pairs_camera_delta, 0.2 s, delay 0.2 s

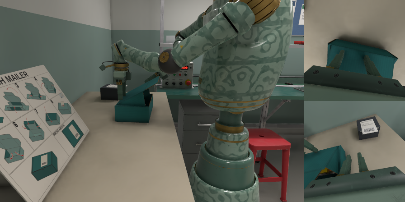R -25 -112 1214, -82 53 23, 10 -26 96, 20. L -141 -26 1023, -1 96 28, 9 -27 96, 60. Base. Camera 361, 1 -96 -28

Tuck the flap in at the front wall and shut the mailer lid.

R: position x=-9 y=-42 z=-35 rotation rx=-1.5 ry=+5.6 rz=-25.7 grip=-5 | L: position x=+0 y=+1 z=+0 rotation rx=-0.1 ry=+0.1 rz=-0.1 grip=+1 | base forward=+0 left=+0 turn_left=+0.0
